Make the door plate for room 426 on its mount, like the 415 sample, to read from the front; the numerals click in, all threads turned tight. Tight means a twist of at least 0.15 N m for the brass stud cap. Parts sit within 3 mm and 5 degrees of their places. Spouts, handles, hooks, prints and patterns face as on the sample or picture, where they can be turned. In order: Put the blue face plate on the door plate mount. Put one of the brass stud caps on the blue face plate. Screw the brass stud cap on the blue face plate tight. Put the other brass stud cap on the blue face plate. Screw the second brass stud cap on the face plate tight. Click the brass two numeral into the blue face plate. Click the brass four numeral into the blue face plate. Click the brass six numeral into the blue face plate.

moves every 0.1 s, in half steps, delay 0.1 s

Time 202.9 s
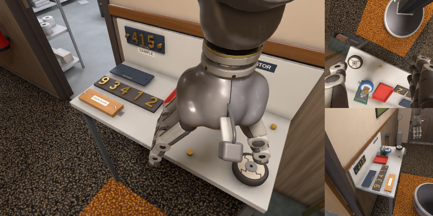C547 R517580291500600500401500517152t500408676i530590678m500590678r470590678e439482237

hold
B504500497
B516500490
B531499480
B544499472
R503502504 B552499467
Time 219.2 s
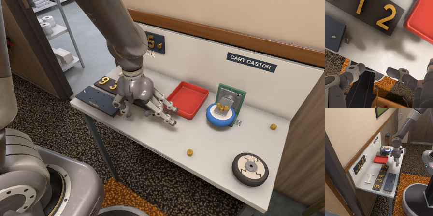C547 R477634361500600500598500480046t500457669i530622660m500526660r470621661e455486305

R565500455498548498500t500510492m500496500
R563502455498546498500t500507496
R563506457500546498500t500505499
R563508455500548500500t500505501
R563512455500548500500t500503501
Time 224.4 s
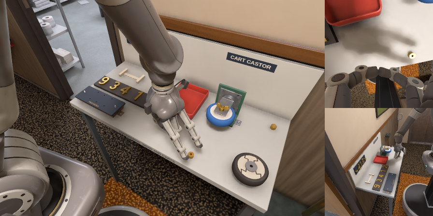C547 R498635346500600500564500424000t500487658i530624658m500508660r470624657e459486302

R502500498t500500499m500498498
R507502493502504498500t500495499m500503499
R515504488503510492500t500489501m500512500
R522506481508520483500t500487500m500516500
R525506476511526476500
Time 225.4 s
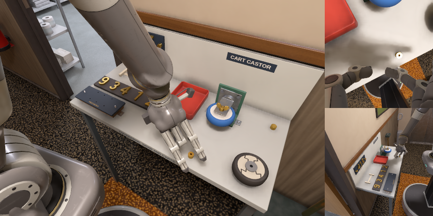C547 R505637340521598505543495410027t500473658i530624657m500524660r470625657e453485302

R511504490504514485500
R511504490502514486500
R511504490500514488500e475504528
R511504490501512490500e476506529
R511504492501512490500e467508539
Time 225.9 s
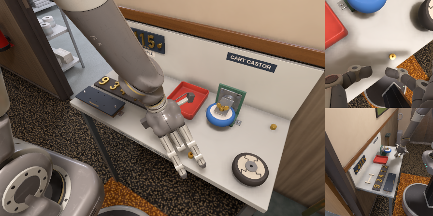C547 R508638337533594504531493405027t500473658i530624657m500524660r470625657e448485308

R507504493501512490500e458512548
R507504493501512490500e451516555
R509502493498510488500
R511502494498510488500
R509502495501512490500
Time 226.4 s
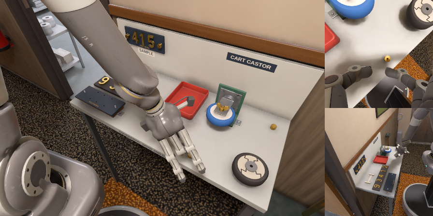C547 R511639335542591500520491402027t500473658i530624657m500524660r470625657e437489321

R511504494501512490500
R511504494499510490500
R515506490498514486500
R522512481497520480500
R525514476497520480500
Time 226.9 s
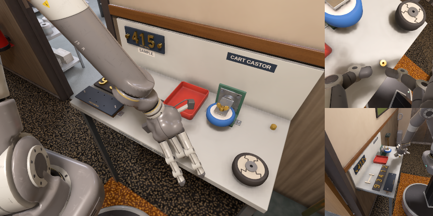C547 R514640332551586494506489401027t500473658i530624657m500524660r470625657e426497334

R520512483
R514508486
hold
hold
R498500502500500498500
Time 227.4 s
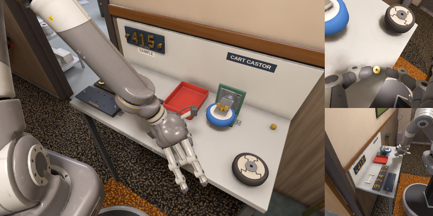C547 R518643329556582489499488401027t500473658i530624657m500524660r470625657e421507346

hold
hold
R500510498
R500520498
R500528500e517518522
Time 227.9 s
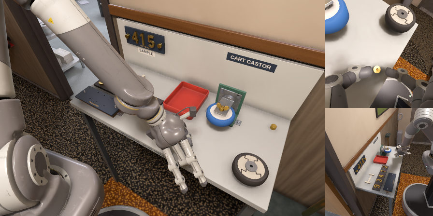C547 R518644329557582489498488401027t500473658i530624657m500524660r470625657e420508347

R500530502e521520521
R502526498e515520520
R500518500e510514513
R500508500e507506505
R500502500e504500501
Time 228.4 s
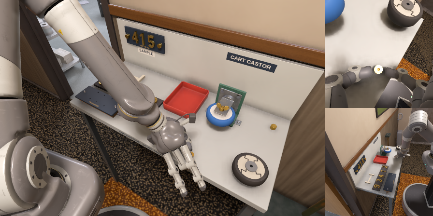C547 R518650329557582489498488401027t500473657i530624657m500524660r470625657e424514353

Re502500500
hold
hold
Rt500505501m500496501
Rt500506500m500495500
Rm500495500
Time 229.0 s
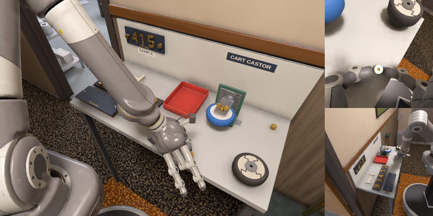C547 R518650329557582489498488401026t500474657i530624657m500524660r470625657e424514353

Rt500504500m500495500
Rm500495500
Rt500502500m500495500
Rt500499500m500499499
Rt500500498i500497503m500496497r500497503
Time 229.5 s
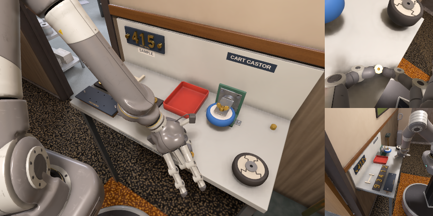C547 R518651329557582489498488401014t500480658i530624657m500517661r470625657e424514353

Rt500500499i500493506r500493506
Rt500502499i500493506m500497499r500493506
Ri500492506r500494505
Ri500492506r500495504
Ri500493505r500496503
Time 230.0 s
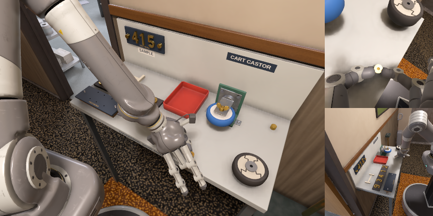C547 R518651329557582489498488401013t500479657i530617663m500515659r470618663e424514353

Ri500494504
Rr500498501
R500500500500500502500i500497502r500498501
R500498500501502506500r500497502
R502496500501502510500t500502499r500496503
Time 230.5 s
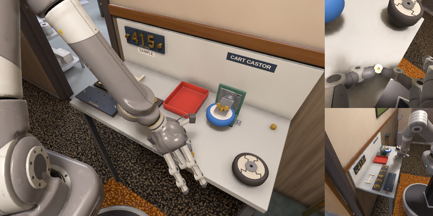C547 R518651329556582489498488401013t500479657i530609669m500516659r470613666e424513353

R502496500500502514500
R502496500500502516500
R502494500500502518500
R502494500499502522500t500502499r500501499
R502496500499502524500t500503499i500498501m500497499r500500499
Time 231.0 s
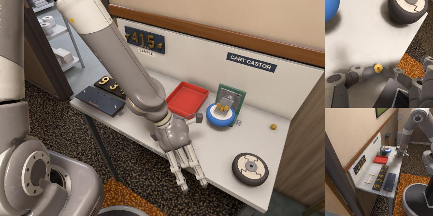C547 R518650329545589488498488401012t500480657i530608670m500515660r470609669e438503342

R504496499501502524500i500497502m500496499r500498501e574468436
R502494500501504524500t500504498i500495503m500495498r500494503
R502496502501504526500i500494503m500494497r500492505
R504496501500504528500t500505498m500493497r500492505e564492451
R504496499500504532500i500495502r500492504
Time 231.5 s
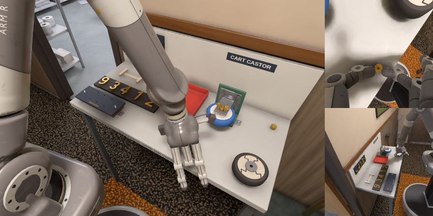C547 R518649329524596488498488401012t500480657i530603673m500516660r470604672e457495325

R502498500501504536500i500494503m500492497r500496502
R504498499501504536500r500497501
R504500499501504538500r500497501
R504502499501504538500
R504502499501504538500
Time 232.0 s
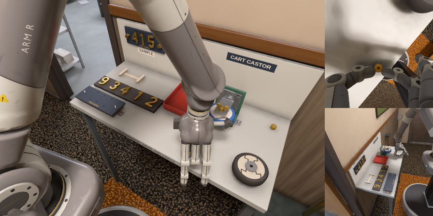C547 R519648329492599488498488401012t500480658i530595676m500515661r470596676e473497317

R504502499501504536500
R504504501501504536500
R502504500501504534500
R502506500500504532500
R502506498500504528500i500499500m500494497
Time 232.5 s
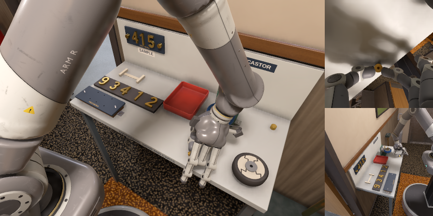C547 R519648329459591490498488401012t500480658i530595676m500515661r470595676e490508316

R502506500501504520500
R500504500500502514500t500504498i500502499m500495498r500502499
R498504500499500508500t500503498i500503498m500496498r500503499
R500502500t500502499i500506497m500497499r500505498
Rt500503499i500506497m500496498r500506497
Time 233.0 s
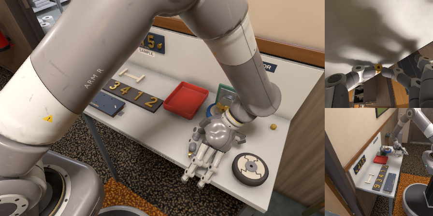C547 R519649329443582491498488401011t500481658i530596676m500515660r470596676e498516316

Rt500502499i500507497m500497498r500506497
Ri500504498m500498499r500504498
Rt500501500i500499501m500499500r500499501
Rt500499500i500496502m500501500r500496502
Rt500497500m500502500
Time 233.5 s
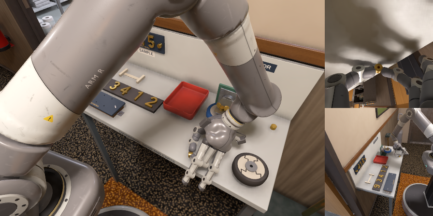C547 R519649329443582491498488401011t500481657i530603672m500515661r470603673e498516316

Rt500496500m500504500
Rt500493500i500503498m500508500r500504498
Ri500514492m500508500r500515491
Ri500519488r500516490
Ri500518488r500516489
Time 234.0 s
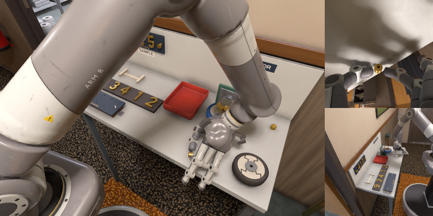C547 R519649329443582491498488401024t500475658i530604672m500522661r470604672e498516316

Ri500512491r500513490
Ri500507494
R500498500501500494500r500506495
R498496500500500488500i500502498
R498494500499498480500
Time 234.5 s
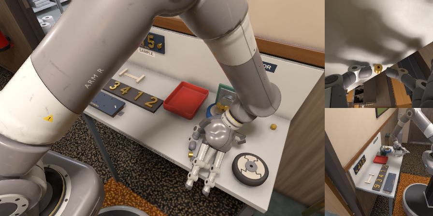C547 R519649329445583491498488401028t500473657i530623658m500525661r470623658e498515316

R496494501500496472500i500501499
R496494501499496466500
R496494499499496464500
R496496501499494464500
R496498501499494464500
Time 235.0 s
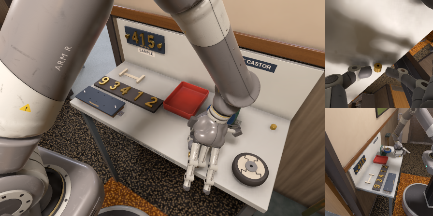C547 R519648329469594490498488401029t500473657i530624657m500525661r470624657e484504316

R496498501499496462500
R496500501499496462500
R496502501499496464500
R496504501499496466500
R496504501500496468500
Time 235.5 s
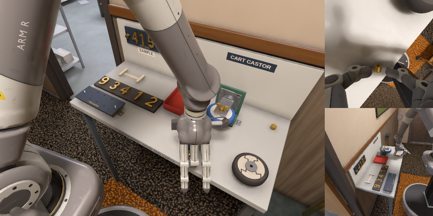C547 R519648329503599488498488401029t500473657i530624657m500525661r470624657e468496319

R496504501500496470500
R498504500500496472500
R498506500499496476500
R498506500499498478500
R498504500500498482500
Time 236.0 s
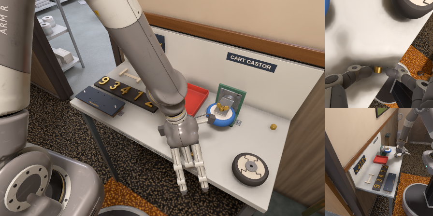C547 R518650329529595489498489401029t500473657i530624657m500525661r470624657e453496329

R498504500498498486500
R500504500498500488500
hold
hold
hold
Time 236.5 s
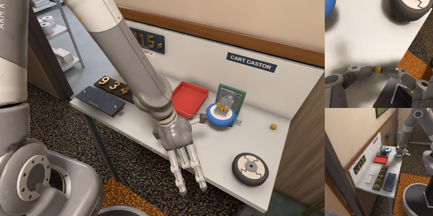C547 R518650329540591488498488401029t500473657i530624657m500525661r470624657e443501339

Rt500504500m500495499
Rt500505500m500494499
hold
Rt500503500m500495500
Rt500503500m500495500
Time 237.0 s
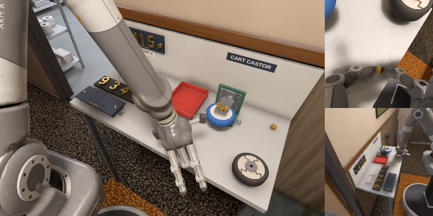C547 R518650329540591488498488401020t500477657i530624657m500520660r470624657e443501339

Rm500495500
Rt500504500m500499500
Rt500500499i500499501m500498498r500499501
Rt500501498i500496504m500495497r500495504
Rt500502498i500493506m500492496r500493506
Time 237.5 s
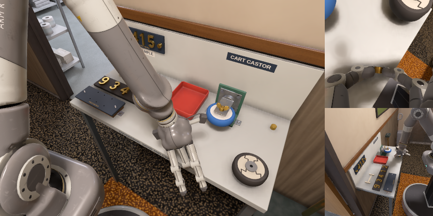C547 R518650329540591488498488401014t500479658i530624657m500517660r470624657e443501339

Rt500503498i500492506r500492506
Rt500504499i500492506r500492506
Rt500505499i500492506m500494498r500492506
Ri500492505r500492505
Ri500492505m500493497r500492505
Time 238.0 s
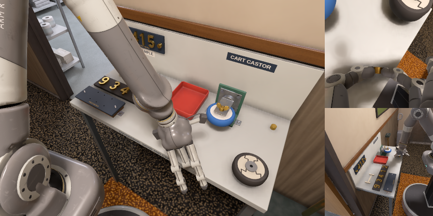C547 R518650329540591488498488401012t500479657i530614666m500515659r470613666e443501339

Rt500504498i500492505r500492505
R502500500501500506500i500492505r500492505
R502496500500500512500i500492505r500492505
R504496497500502516500i500493504r500493504
R502496500501502520500
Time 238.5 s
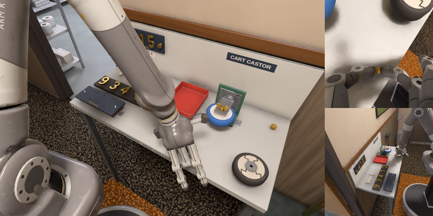C547 R518650329537592488498488401012t500480657i530601673m500515660r470601673e447499335

R502494500499502522500
R504494499499502526500
R502496500500504530500
R502498500500504532500
R502498502501504534500
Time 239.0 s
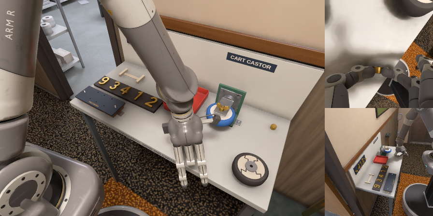C547 R519649329515598487498487401012t500480657i530597676m500515660r470597676e462495322

R502498502501504536500e566516469
R504500499501504538500
R504500499501506538500
R502502500501506538500
R502504500501504536500
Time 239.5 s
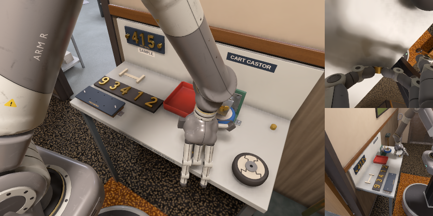C547 R519648329482598488498487401012t500480657i530597676m500515660r470597676e479500316

R504504499503504534500
R504504499502504532500
R502504500500504528500
R500506500499504524500
R500506500500502518500
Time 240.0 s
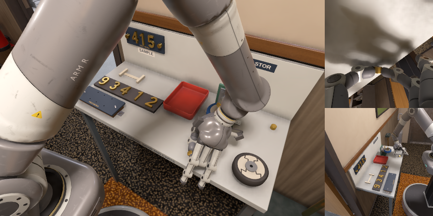C547 R519649329452587490498488401012t500480657i530597676m500515660r470597676e494511315

R500504500500500514500
R500502500
hold
hold
hold
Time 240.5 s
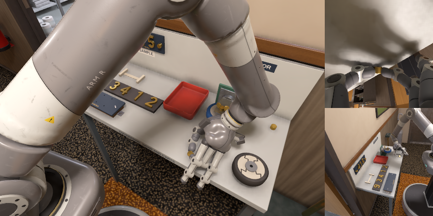C547 R519650329443582491499488401012t500480657i530597676m500515660r470597676e499517315

hold
Rt500502499m500496499
Rt500500501m500499500
Rt500498500m500501500
Rt500497500m500503500
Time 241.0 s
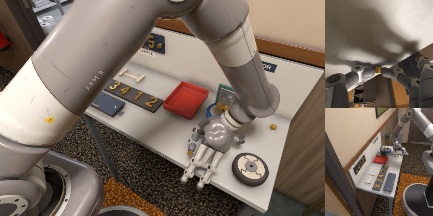C547 R518650329443582491499488401012t500480658i530597676m500515660r470597676e499516315

Rt500496499m500504499
Rt500494500i500508496m500508500r500508496
Rt500496500i500516491r500516491
Ri500516490r500520487
Ri500512492r500516488
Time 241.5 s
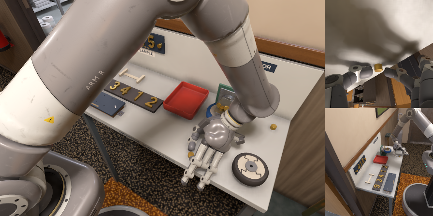C547 R518650329443582491499488401025t500474657i530605672m500523660r470605672e499516315

Ri500506495r500510492
R500496500502500498500i500507495r500508493
R500490500503496494500r500509492
R498486500504488481500i500505496r500505496
R498484500508480469500i500506494r500505496
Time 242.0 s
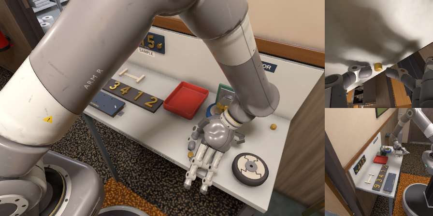C547 R519649329445583491500489401028t500473657i530617664m500524660r470619662e497515315

R496484501511474460500i500506494r500504496
R498484498513472458500i500505495
R500486498515472460500t500501500m500498499
R502486498517472461500t500503499i500498502m500495498r500501499
R502488498518476465500t500501500i500501500m500499499r500504496
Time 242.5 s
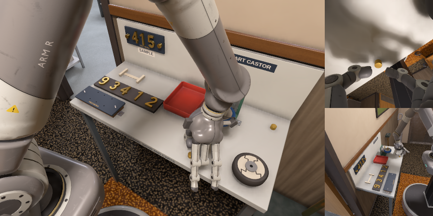C547 R519646329479597492520496402028t500473657i530624657m500524660r470621660e480499311

R502490498513482474500t500502499i500498502m500497499r500503498
R502494500508488485500t500500501i500501499m500500501r500504496
Rt500501500i500498502m500497500r500502498
Rt500501501i500502498m500501501r500503497
Rt500502500i500500499m500498500r500501499
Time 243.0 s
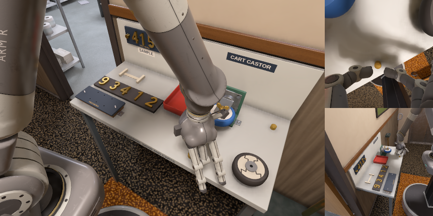C547 R520643329500600500534500406023t500475657i530623658m500521659r470623659e471492305

Ri500501499m500501501r500502499
R498504500t500501500i500505496
R496510501i500505496
R496516501i500502498
R498520500
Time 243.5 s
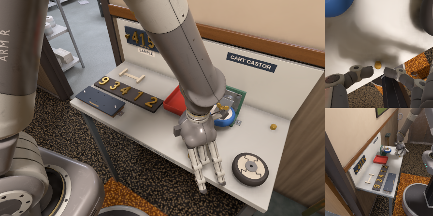C547 R519645329500600500534500406021t500476658i530625657m500521660r470624658e471492306

R498520500i500500499r500502498
R498516500i500503497
R500510500
hold
hold
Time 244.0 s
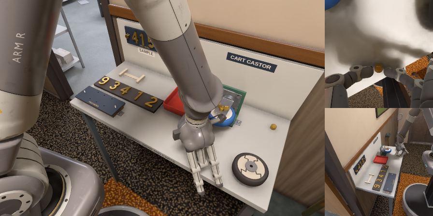C547 R519649329500600500534500406021t500476658i530622660m500521660r470623659e474494308

Rt500504500i500502498m500496500r500502498
Rt500505500i500502498m500495500
Rm500495500
Rt500504500m500495500
Rt500503500m500495500
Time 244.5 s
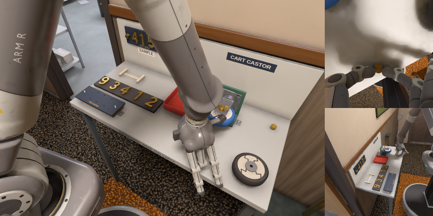C547 R519649329500600500534500406013t500480658i530622660m500516660r470622660e474494308

Rt500499500m500498499
Rt500501498i500501499m500495497r500501499
Rt500503497i500497503m500493495r500496503
Rt500504497i500493506r500492506
Rt500506497i500492506m500492496r500492506
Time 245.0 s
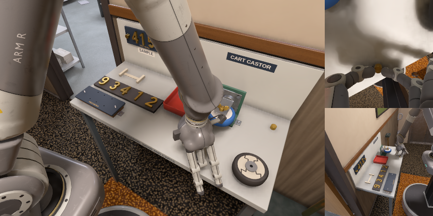C547 R519649329500600500534500406012t500480658i530619662m500515660r470618663e474494308

Ri500492506r500495504
Ri500494505r500499501
Ri500493504
Ri500496502r500499500
R500492500
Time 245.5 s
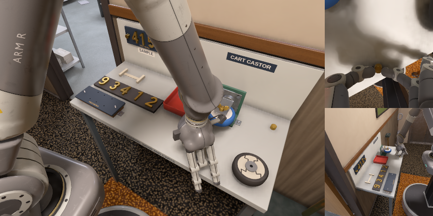C547 R519649329500600500534500406012t500480658i530606671m500515660r470609670e474494308

R496484503
R485472510500498500500e478484485
R471462522500494500500
R450458535500486500500
R434458549500474500500
